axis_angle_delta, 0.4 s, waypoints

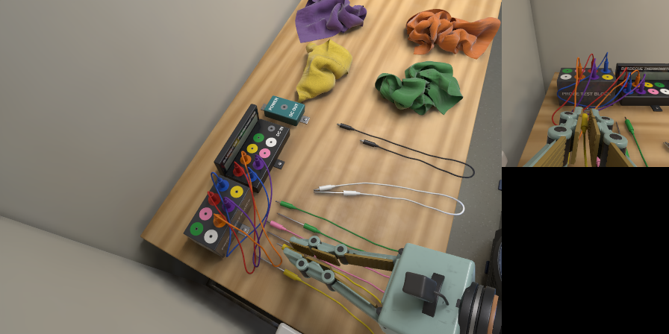R 860 455 99, 89 -2 -46, -7 -99 -11, 10. Base. Camera 825 552 615, 34 -36 -87, -87 -47 -14

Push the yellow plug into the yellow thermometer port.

position: 3.7 -3.1 4.3; rotation: 0.61 0.47 -0.64 32.1; gripper: 0.0
base: 0.0 0.0 0.0
